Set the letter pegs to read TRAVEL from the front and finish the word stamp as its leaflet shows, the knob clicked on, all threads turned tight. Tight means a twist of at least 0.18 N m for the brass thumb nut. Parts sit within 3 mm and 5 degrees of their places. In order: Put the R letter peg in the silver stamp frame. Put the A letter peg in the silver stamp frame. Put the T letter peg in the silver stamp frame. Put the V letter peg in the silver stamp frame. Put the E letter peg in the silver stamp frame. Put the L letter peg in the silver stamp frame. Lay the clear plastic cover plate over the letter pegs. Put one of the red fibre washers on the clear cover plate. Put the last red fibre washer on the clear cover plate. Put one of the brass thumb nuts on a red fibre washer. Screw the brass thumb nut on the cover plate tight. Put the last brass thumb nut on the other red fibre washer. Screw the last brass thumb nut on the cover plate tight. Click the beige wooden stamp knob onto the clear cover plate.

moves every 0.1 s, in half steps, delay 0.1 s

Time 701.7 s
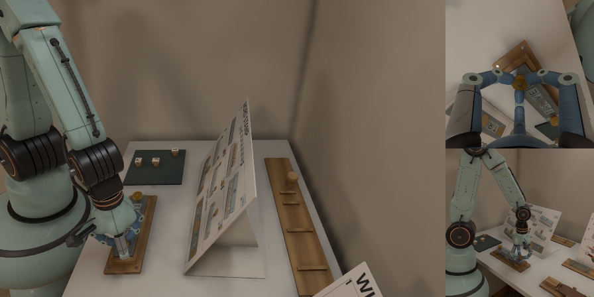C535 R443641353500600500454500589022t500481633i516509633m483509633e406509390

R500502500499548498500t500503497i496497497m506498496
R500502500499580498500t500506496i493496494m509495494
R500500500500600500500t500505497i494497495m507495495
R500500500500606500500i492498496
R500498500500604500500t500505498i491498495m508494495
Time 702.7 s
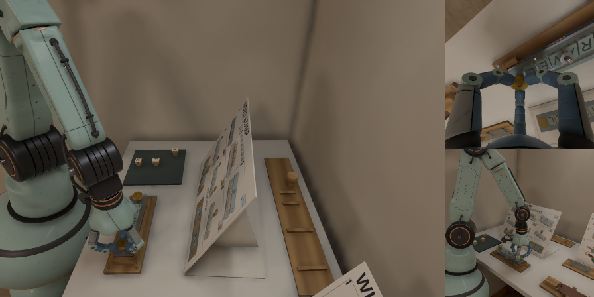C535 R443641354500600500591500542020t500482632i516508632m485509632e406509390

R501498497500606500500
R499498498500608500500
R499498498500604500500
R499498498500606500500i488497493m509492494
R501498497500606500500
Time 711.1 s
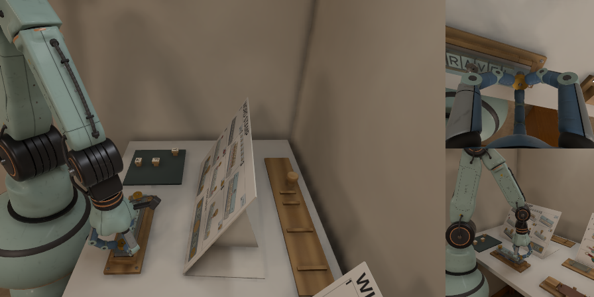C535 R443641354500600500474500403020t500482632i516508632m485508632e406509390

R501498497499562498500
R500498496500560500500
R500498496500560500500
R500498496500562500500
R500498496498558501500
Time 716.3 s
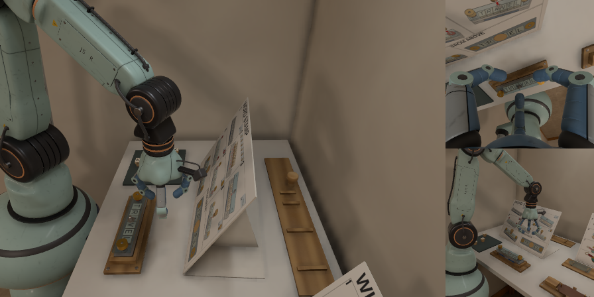C535 R471614364496600499424497435048t500468633i527516632m472516632e403508393

R572432538503460501500
R568430538500462500500
R565428540500464500500
R566430542502464499500
R571438543502460499500
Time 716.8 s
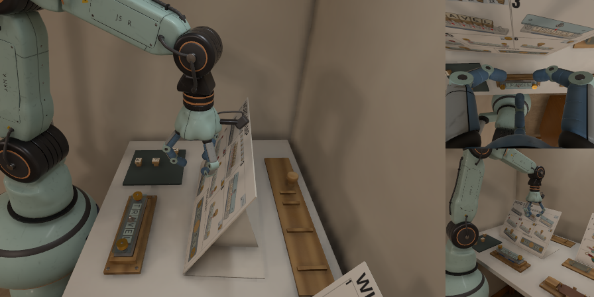C535 R490595375495600498454496411048t500468633i527516632m472516632e410510392

R578448543501454497500
R584462545502450496500
R589474546503444498500
R593488544502440496500
R596502542502438496500
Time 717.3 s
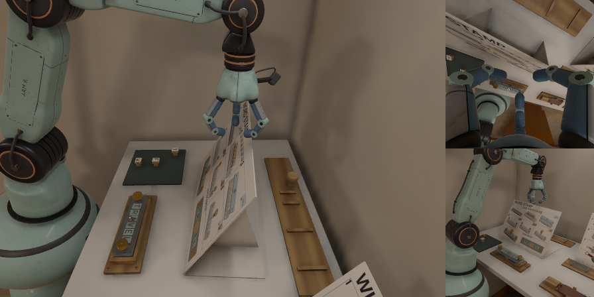C535 R511581387498600497497497400048t500468633i527516632m472516632e426516393

R596516542504434495500
R592530542503432493500
R585546542501432494500
R576560543500436496500
R568572542500438496500
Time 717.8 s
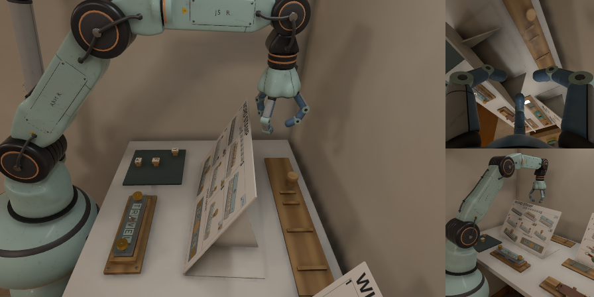C535 R535586399502600499555498417048t500468633i527516632m472516632e448531396

R557580540500440496500
R545586535500444496500
R540592534500448496500
R535592535500450496500
R534594533499452498500
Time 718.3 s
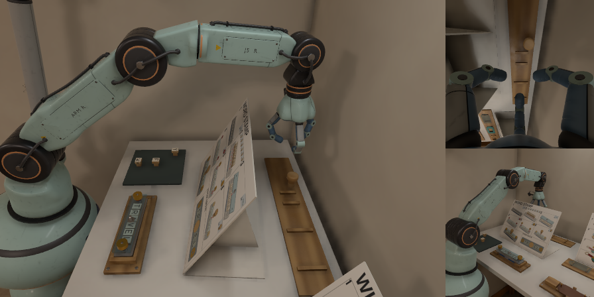C535 R550608409505600500591495458048t500468633i527516632m472516632e461546400

R531590531499456498500
R527584528498460497500
R519564519498472497500
R508544509499486498500
R504526502
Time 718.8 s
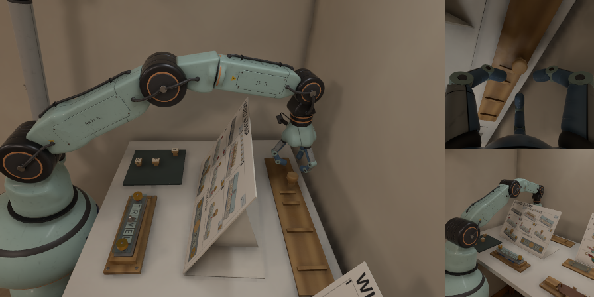C535 R558631417506600500600494495048t500468633i527516632m472516632e468559404

R501510502
hold
hold
hold
R499512498
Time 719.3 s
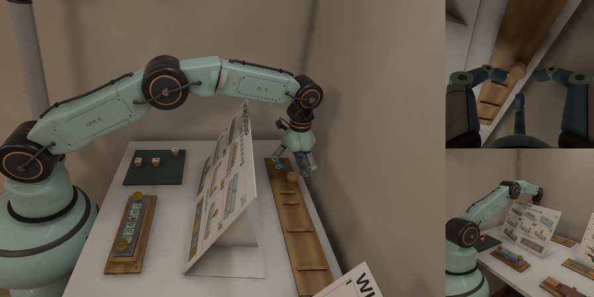C535 R558634418507600500600493497048t500468633i527516632m472516632e469561405

R499526498
R499534498
R499536498
R499534498
R500526500
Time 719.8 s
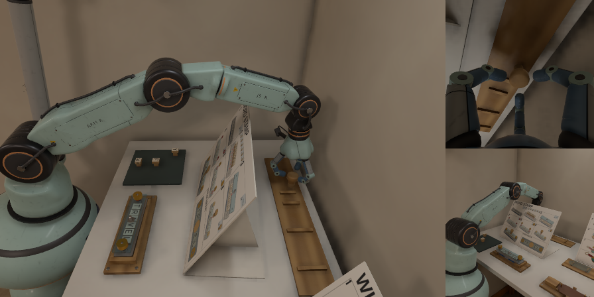C535 R558642417507600500600493497048t500468633i527516632m472516632e470562405

R500514500
hold
hold
Rt500504500i496497500m504498500
hold
Rm504498500
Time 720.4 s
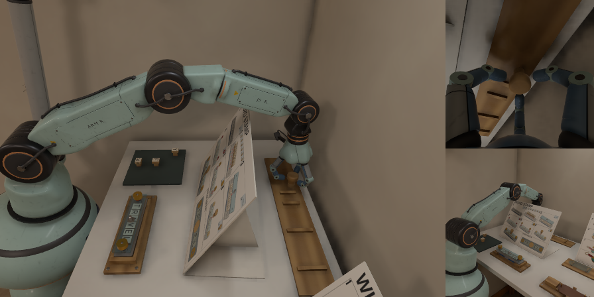C535 R558644417507600500600493497047t500469633i527516632m473516632e470563405

Rt500506500i496498500m504498500
Rt500506500i496498500m504498500
Ri496498500m504498500
Rt500499500i496498500m504498500
Ri500500501m500499500
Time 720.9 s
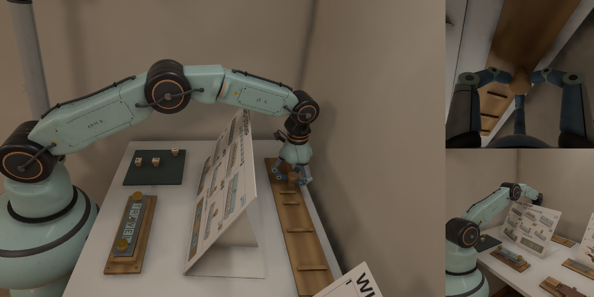C535 R558644417507600500600493497032t500477633i521512632m479512632e470563405

Rt500505496i491495495m508495495
Rt500513492i483490487m517490488
Rt500518489i477487481m523488482
Ri478488483
Rt500514492i480489485m520489485
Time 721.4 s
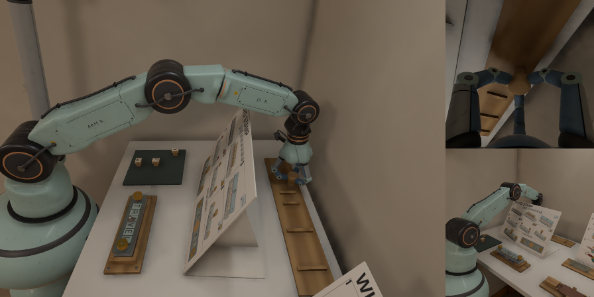C535 R558644417507600500600493497029t500477631i519511631m480511631e470563405

Rt500510495i485491490m516491490
Rm516491489
R500498500t500510494
R500486500
R500472500
R500448500
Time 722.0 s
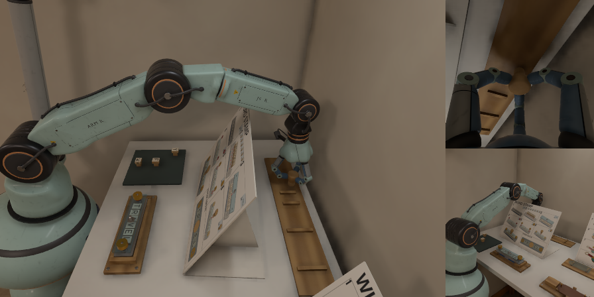C535 R558642417507600500600493497029t500478631i519511631m480511632e470563405

R499426498
R496408493
R495396491501502502500
R491390489501504502500
R488392488500504500500t500512493i482490488m518490487
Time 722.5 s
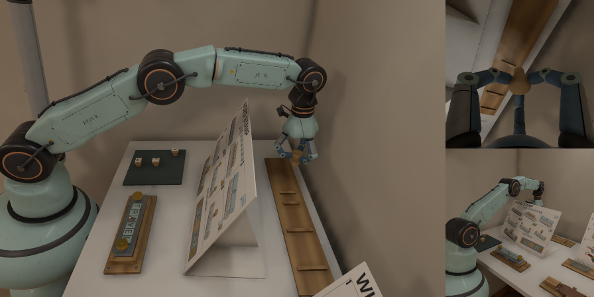C535 R557619416507600501600493496029t500478631i519511631m480511632e467557404

R483394487t500514492i480489486m520489485
R474392485498504501500t500516490i478488483m522488482
R464400484
R455398483501504502500i479488484
R446404481m523488482
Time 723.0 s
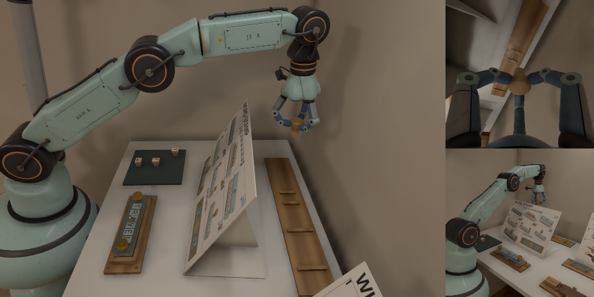C535 R550590412507600500599493492029t500478631i519511631m480511632e463549402

R442410482500502500500
R443416484498502501500
R448426485498504501500t500512493i482490488m519490486
R465450489
R479472492i483491489m518491487
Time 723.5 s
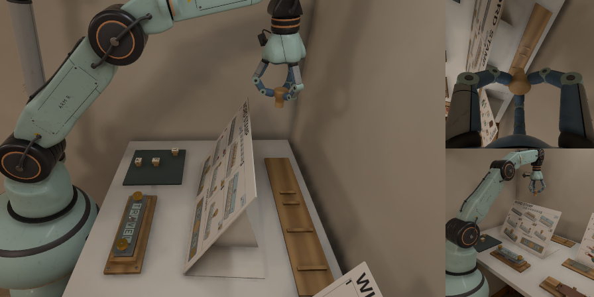C535 R536568407507600500599493490029t500478631i519511632m480511632e450533399

R491490496t500510494i485492490m517492488
hold
hold
hold
B496500500
B483501500
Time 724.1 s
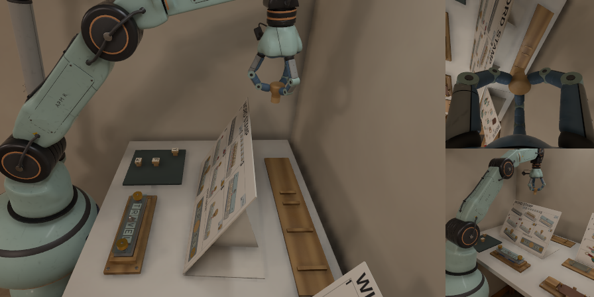C535 R534566407507600500599493490029t500478631i519511632m480511632e448531399

B468502500
B459502500
B462501500
B475501500
hold
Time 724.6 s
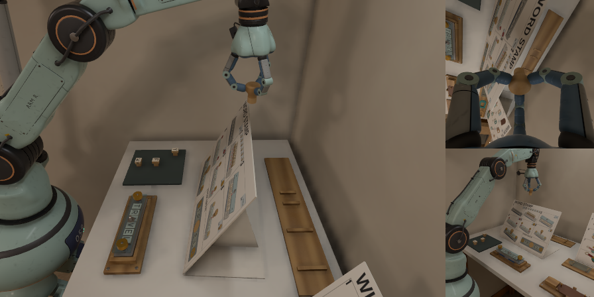C535 R517565405507600500599493490029t500478631i519511632m480511632e432531397

hold
hold
hold
hold
hold
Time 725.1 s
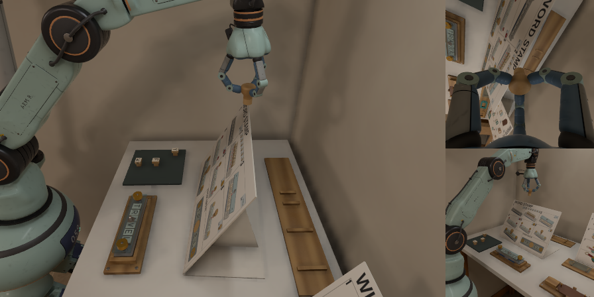C535 R517566405507600500599493490029t500478631i519511632m480511632e430531397

hold
hold
hold
R491504496
R478512490500502500500
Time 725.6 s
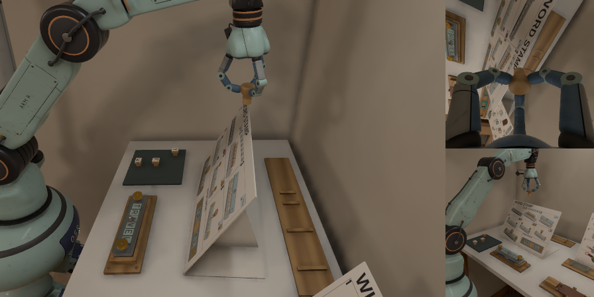C535 R516566405507600500599493490029t500478631i519511632m480511632e430531397

R454528479500504500500
R433544471500506500500t500511494i483492490m518491487
R418554466500508500500t500513493i481491488m520490485
R412558465500508500500t500515491i479489485m522489482
R411560463500508500500i478489484m523488481
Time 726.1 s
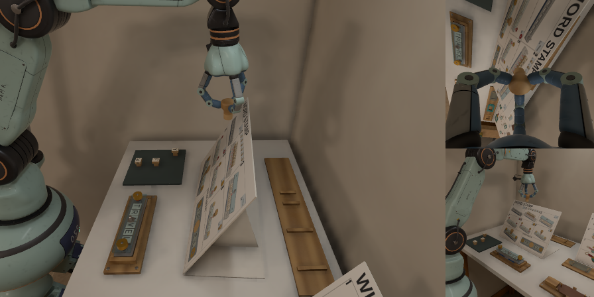C535 R503575399507600500599493485029t500478631i519511632m480511632e412518394

R410562461498508501500
R409564462499508503500
R412564465501508502500
R414566464500508500500
R414566464498508501500
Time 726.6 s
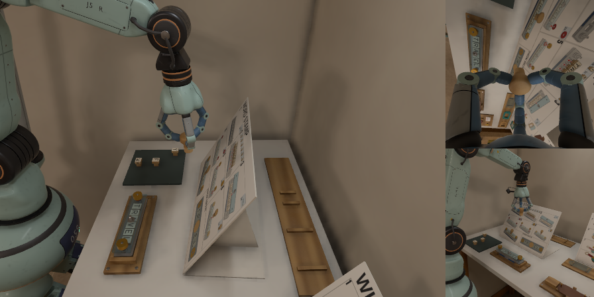C535 R479593389507600500597493478029t500478631i519511632m480511632e390509392

R415568465499508503500
R415570465499506503500
R417570464498506501500
R418566466500508500500
R428560471500508500500
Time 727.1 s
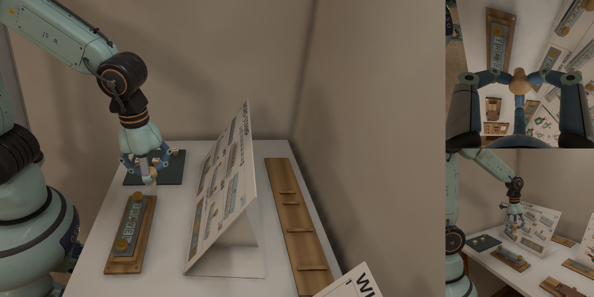C535 R456611379507600499596493472029t500478631i519511632m480511632e377507393

R443554476
R464548484498502501500
R480542491
R493536497
R497530499t500512493i482491489m520491485
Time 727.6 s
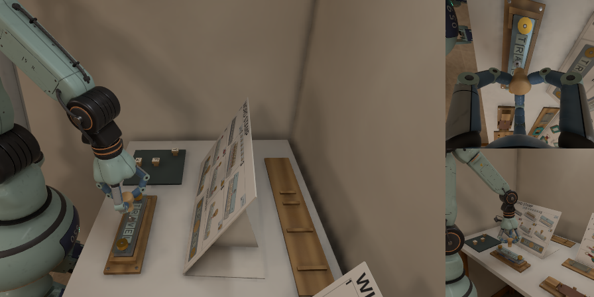C535 R443626373507600498594493468029t500478631i519511632m480511632e376507394

R500516500t500510495i484493491m518492488
R500504500500502500500
Rm518492487
hold
hold
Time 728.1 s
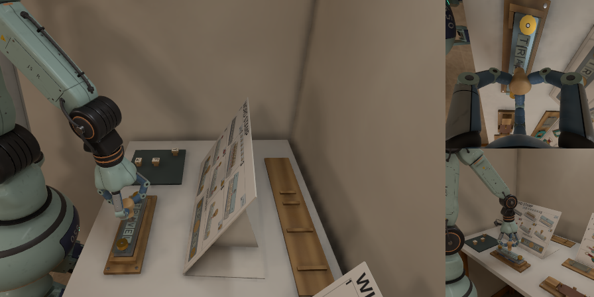C535 R443630373507600498594493467029t500478632i519511632m481511632e379507393

R501504502494500501500
R500506504490500504500
R500508504492500502500
R501510502
R500512500
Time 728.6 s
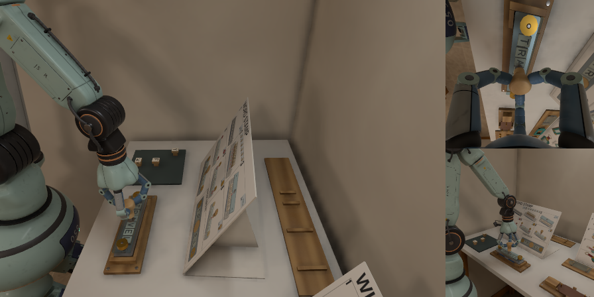C535 R443631374505600493594493467029t500478632i519511632m481511632e380507393

R500512500
R500510500
hold
hold
hold
R500504500
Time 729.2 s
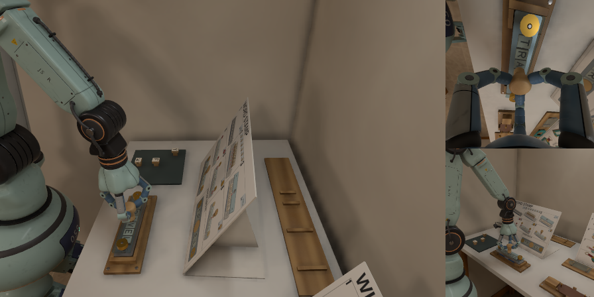C535 R443634374505600493594493467029t500478632i519511632m481511632e382508393

R500508500
R500510500
R500512500t500510494i483492490m519491486
R500516500t500512493i481491488m521490484
R500516500t500514492i479490486m522489482
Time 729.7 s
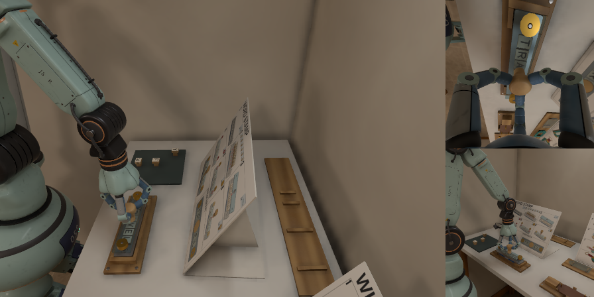C535 R443635373506600493594492467029t500478631i519512631m480512631e383508392

R501514502t500515492i479487484m521487484
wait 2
R500506500
R500500500
R500496500
R500492500
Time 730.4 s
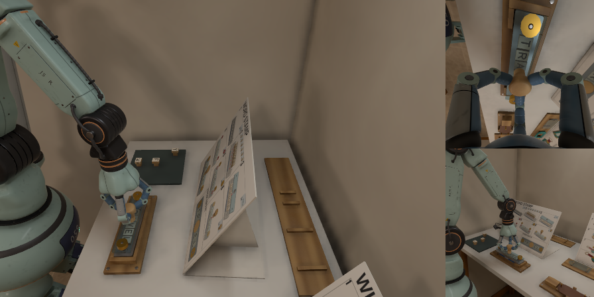C535 R443635374505600493594493468028t500479630i519512631m481511631e383508392

R501490502
hold
hold
Rt500515490i478488483m521488483
hold
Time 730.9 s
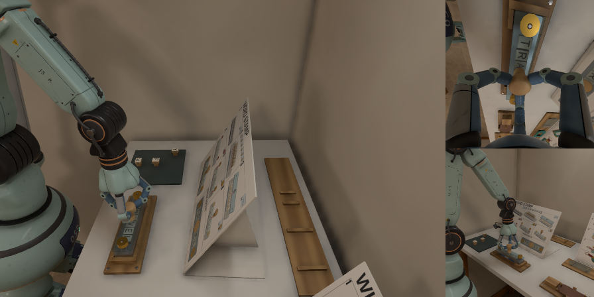C535 R443634374505600493594493468028t500478631i519511631m481511631e383508392

hold
R500502500
R500504500
hold
hold
hold
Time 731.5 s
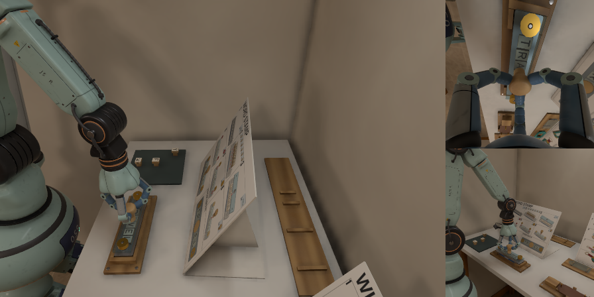C535 R443635374505600493594493468028t500478631i519512631m481511632e383508392

Rt500508496i488493493m512493493
Rt500500499i499500500m501500500
Rt500498500i501501500m498501500
Rt500496500i503502500m497502500
Rt500492501i507504500m493504500
Rt500491501i508504500m492505500
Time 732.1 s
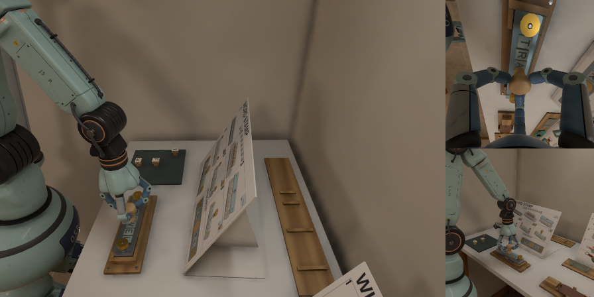C535 R443635374505600493594493467034t500475631i521513632m478512632e383508392

Rt500495501i505503501m495503500
hold
R500494500
R500484500
R499466498
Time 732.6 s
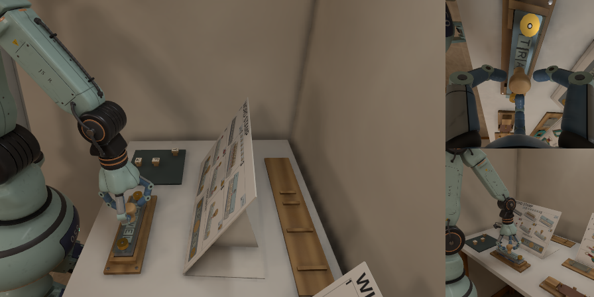C535 R443634374505600493594493467048t500468632i528516633m472516632e383508392

R499450498
R496436500
R488426500
R483422499
R481424500
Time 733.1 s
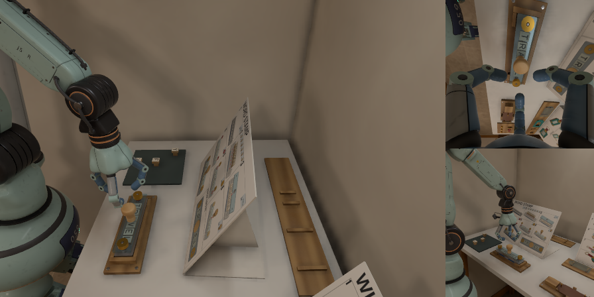C535 R441618374506600493594492467048t500469632i527516633m472516632e369507395

R486436499
R490456499
R494476499
hold
R500498500
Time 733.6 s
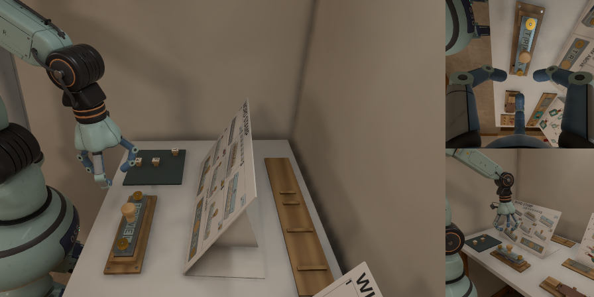C535 R438605374506600493594492467048t500469632i527516633m472516632e358507398

hold
hold
hold
hold
hold
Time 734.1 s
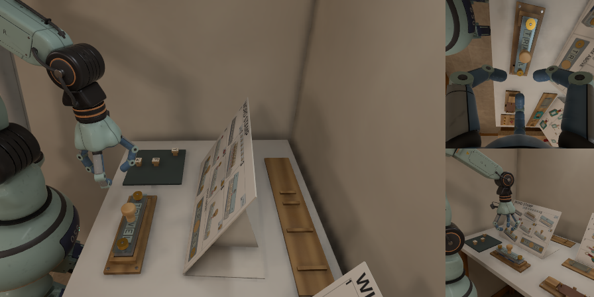C535 R438605374505600493594493467048t500469632i527516633m472516632e358507398

hold
hold
hold
hold
hold
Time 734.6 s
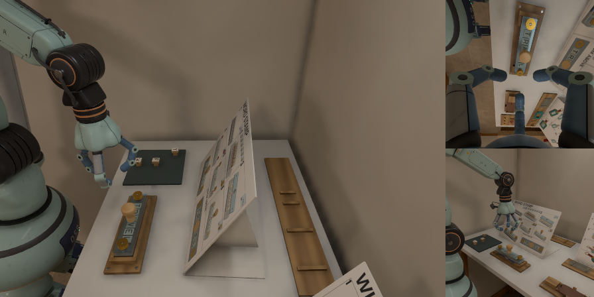C535 R438605374505600493594493467048t500469632i527516633m472516632e358507398

done
